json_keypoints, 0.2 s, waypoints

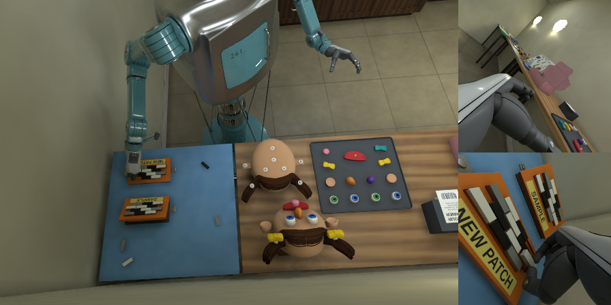R 62 -571 24, -27 -38 -89, 81 -59 0, 2, tips 18 34 107, 19 57 108, 7 45 65. L 302 410 79, 77 -63 0, -63 -77 2, 96, tips 15 12 123, 21 -106 124, 4 -106 125. Base. Camera 648 -445 1114, -33 20 -92, 63 77 -6
{"right": {"points": [94.8, -525.6, 130.4, 52.9, -564.1, 24.1, 71.0, -577.2, 24.1], "thumb": [17.6, 33.7, 106.6], "index": [18.7, 57.1, 107.9], "middle": [6.7, 44.8, 64.9]}, "left": {"points": [208.8, 486.3, 79.2, 264.9, 365.4, 79.8, 338.4, 455.2, 77.5], "thumb": [15.1, 11.9, 123.1], "index": [21.2, -105.6, 124.3], "middle": [4.1, -106.2, 125.3]}, "base": [0.0, 0.0, 0.000]}

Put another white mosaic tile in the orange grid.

{"right": {"points": [95.9, -525.8, 124.9, 53.9, -564.7, 19.0, 70.0, -576.6, 18.9], "thumb": [17.6, 37.0, 105.4], "index": [19.4, 53.4, 105.9], "middle": [6.7, 44.8, 65.0]}, "left": {"points": [208.9, 486.4, 79.2, 265.0, 365.5, 79.8, 338.5, 455.2, 77.5]}, "base": [-0.1, -0.1, 0.000]}
